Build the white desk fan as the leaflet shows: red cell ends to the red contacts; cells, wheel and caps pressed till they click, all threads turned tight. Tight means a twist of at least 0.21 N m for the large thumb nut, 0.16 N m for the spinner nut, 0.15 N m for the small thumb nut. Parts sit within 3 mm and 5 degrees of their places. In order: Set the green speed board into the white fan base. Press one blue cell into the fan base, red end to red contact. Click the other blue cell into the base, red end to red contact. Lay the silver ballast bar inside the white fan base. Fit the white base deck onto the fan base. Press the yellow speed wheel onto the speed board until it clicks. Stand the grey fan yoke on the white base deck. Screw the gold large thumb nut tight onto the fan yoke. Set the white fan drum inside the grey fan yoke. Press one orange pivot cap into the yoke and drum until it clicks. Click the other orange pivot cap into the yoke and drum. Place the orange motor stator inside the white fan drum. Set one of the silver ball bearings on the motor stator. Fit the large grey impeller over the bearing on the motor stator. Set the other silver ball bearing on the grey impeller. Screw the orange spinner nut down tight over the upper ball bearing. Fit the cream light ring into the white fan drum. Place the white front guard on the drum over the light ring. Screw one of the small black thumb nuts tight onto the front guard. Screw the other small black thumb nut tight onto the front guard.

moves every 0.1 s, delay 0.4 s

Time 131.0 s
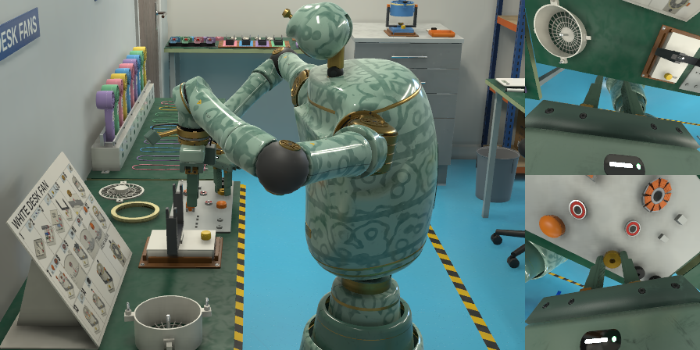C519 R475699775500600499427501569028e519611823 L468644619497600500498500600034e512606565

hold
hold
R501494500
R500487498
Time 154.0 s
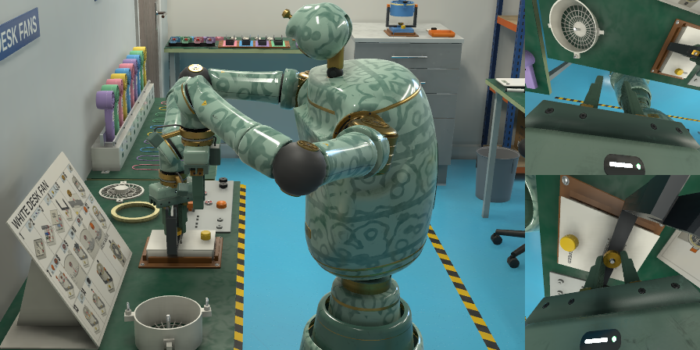C519 R452689679502600499417501444028e458610747 L471643612500600500498500600034e519605560

R500499500500500500500
hold
R501499500500496500500
R501499500500488500500
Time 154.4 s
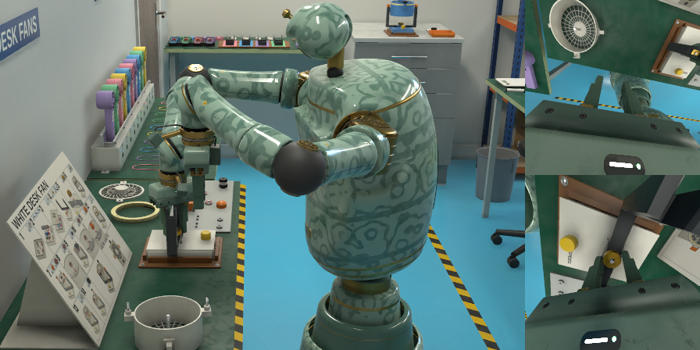C519 R452689679501600499417500444038e458610747 L471642612500600500498500600034e519605560

R501499501500474500500
R500499501500458500500
R500499500500448500500
R501500500500444500500
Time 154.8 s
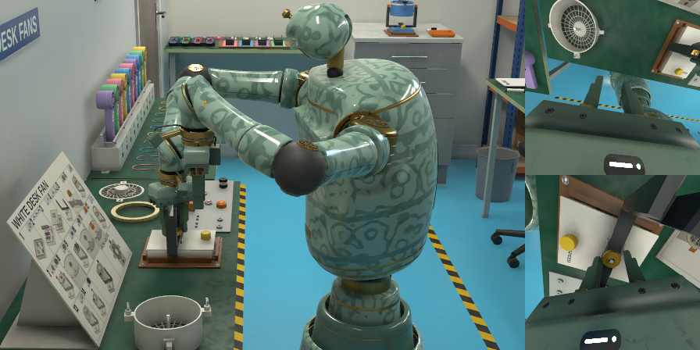C519 R452689679501600499419500441038e458610747 L471643612500600500498500600034e519605560

R501500500500444500500
R501500500500443500500
R500500500500444500500
R500500500500444500500
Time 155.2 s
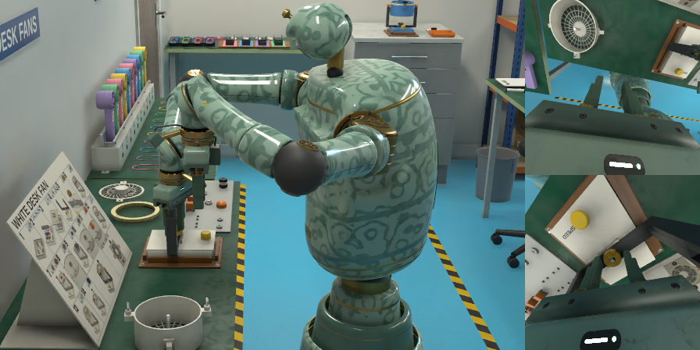C519 R452689679501600499469499405038e458614749 L471643612500600500498500600034e519605560

R501500500500444500500
R501500501500444500500
R501500501500443500500
R500500500500443500500
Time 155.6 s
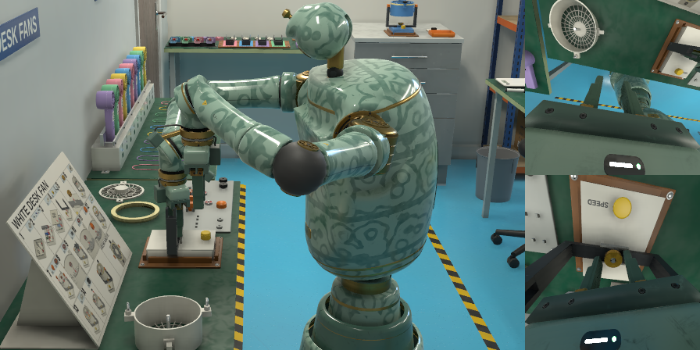C519 R452689679501600499549498413038e458620750 L471643612500600500498500600034e519605560

R501500500500443500500
R501500500500444500500
R500499500500444501500
R500500500500444501500e504516500
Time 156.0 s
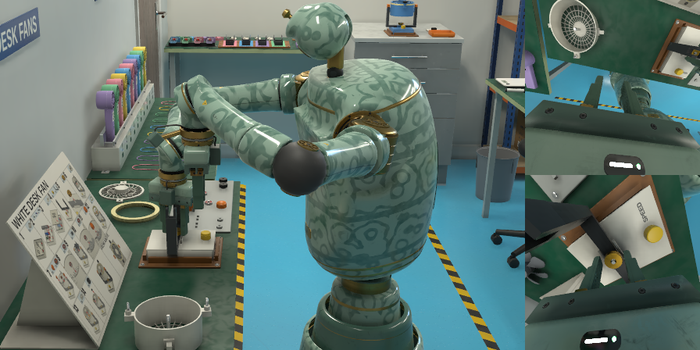C519 R452689679502600499597498477038e459625751 L471643612500600500498500600034e519605560

R501500500500444500500
R501500500500444500500
R501500500500444500500
R501500500500443500500
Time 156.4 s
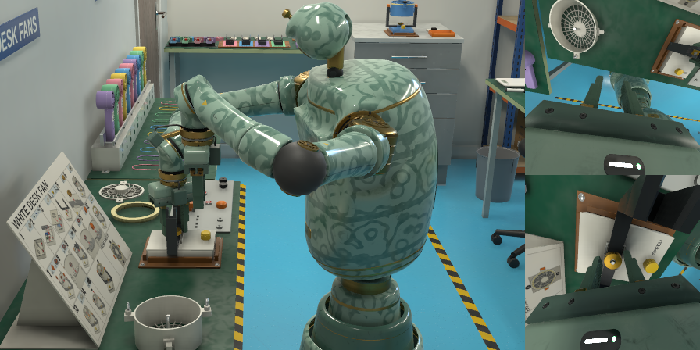C519 R452689679501600499588499548038e460631751 L471643612500600500498500600034e519605560

R501499500500444500500
R501499500500443500500e505515498
R501500500500444500500
R500500500500444500500
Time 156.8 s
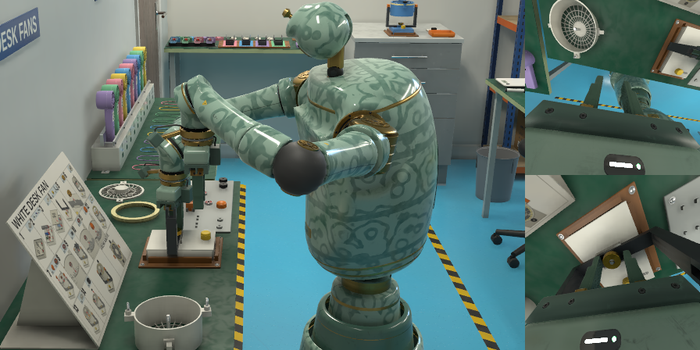C519 R452689679501600499524501597038e461637751 L471643612500600500498500600034e519605560

R500500500500456500500
R500500500500478500500
hold
hold
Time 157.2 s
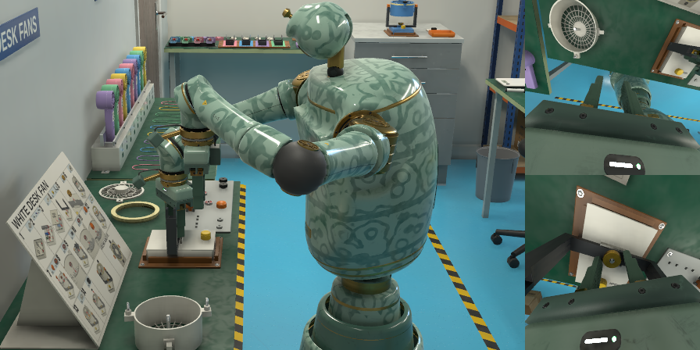C519 R452689679501600499437501577038e463643750 L471643612500600500498500600034e519605560

R501499500500501500462
hold
hold
hold
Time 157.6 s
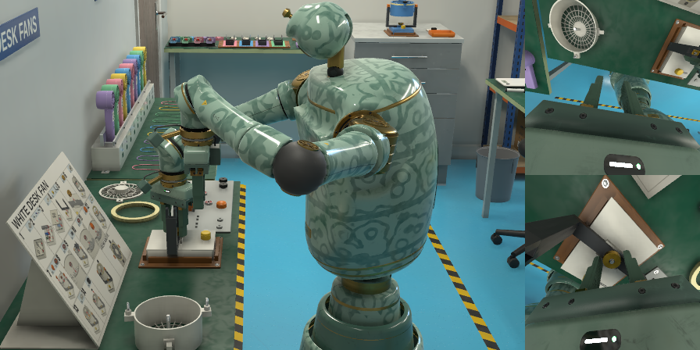C519 R452689679501600499417501555038e464645749 L471643612500600500498500600034e519605560

R500500501500504500500
R500501501500512500500
R500501501500525500500
R500501501500542500500e497494502
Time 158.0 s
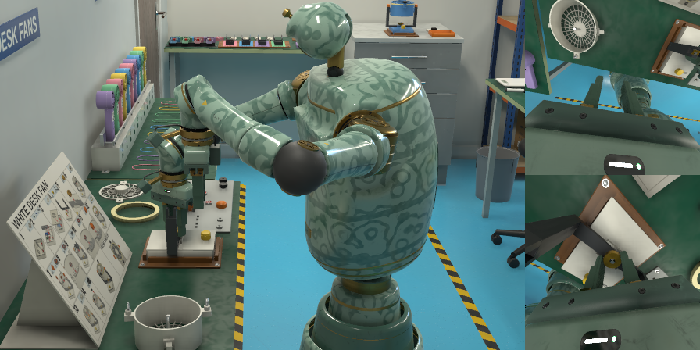C519 R452689679501600499417502556029e464645749 L471643611500600500498500600034e519605560

R500501501500553500500
R500501501500556501500
R500501501500557501500
R500501501501557500500
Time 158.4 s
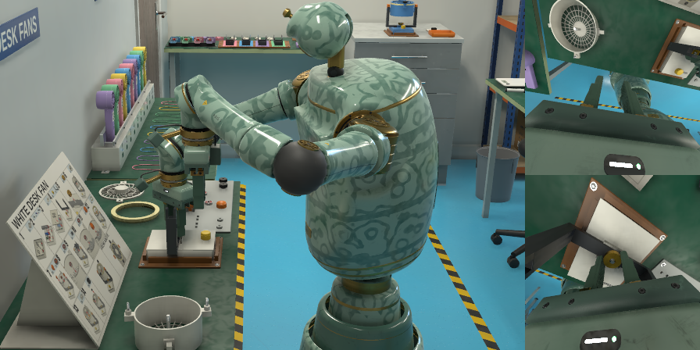C519 R452689679501600499434502575029e464644749 L471642611500600500498500600034e519604560

R499501501501558500500e497489501
R499501502501557500500
R499501502501557500500
R499501502501557500500
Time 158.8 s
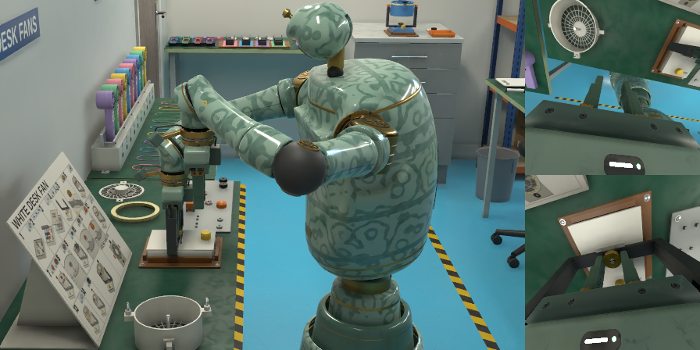C519 R452689678501600499509501600029e462639750 L471642611500600500498500600034e519605560

R499500502501557500500
R500500502501557500500
R500500502500558500500
R500500502500558500500e498489500
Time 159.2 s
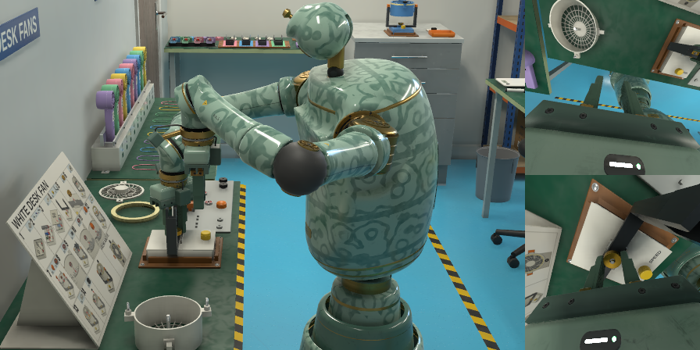C519 R452689678501600499580500561029e460634751 L471642611500600500498500600034e519605560

R500500502501558500500
R500500502501557500500
R500500502500556500500
R500500502500557500500
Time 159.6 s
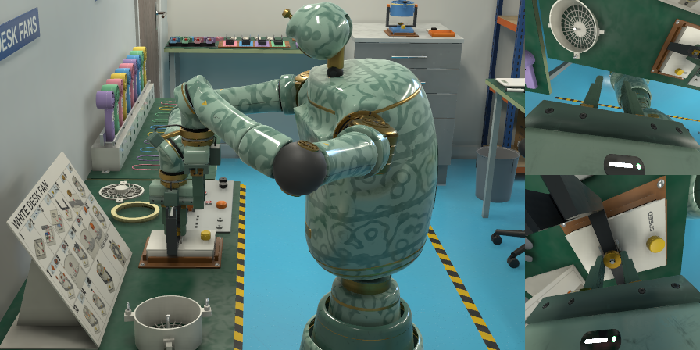C519 R452689678501600499600499493029e459627751 L471643611500600500498500600034e519605560

R500500502500558500500
R500500502500557500500
R500499501500556500500
R500499501500556500500
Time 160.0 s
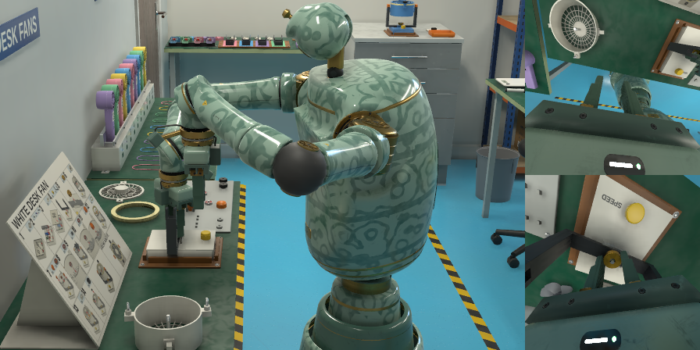C519 R452689678501600499554498416029e458622750 L471643611500600500498500600034e519605560

R500499501500557500500e500488496
R499499501500557500500
R499499501500545500500
R499499501500523500500
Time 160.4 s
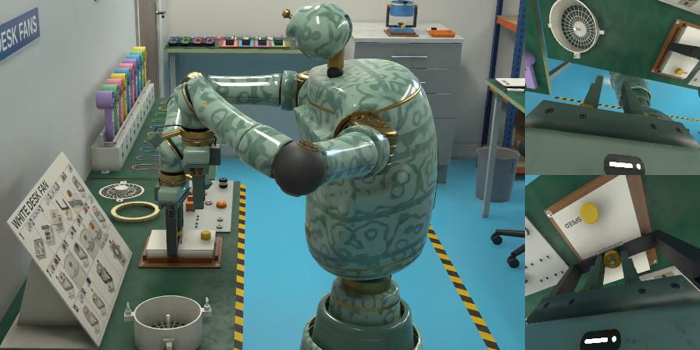C519 R452689679501600499474499403029e458616749 L471643612500600500498500600034e519605560

hold
hold
R499499501501500500510
R499499501501500500509
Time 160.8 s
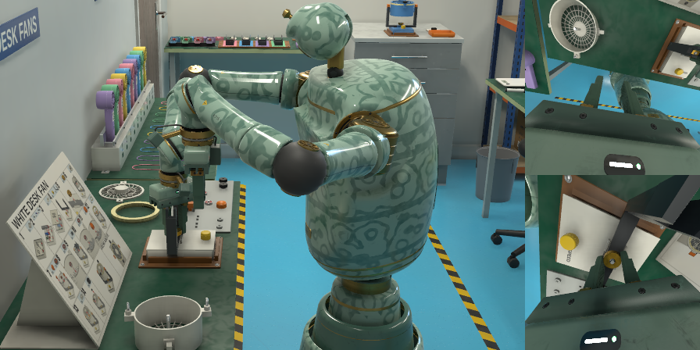C519 R452690679501600499420500439029e458611747 L471642612500600500498500600034e519605560

hold
hold
R501499500500498500500
R501499500500492500500
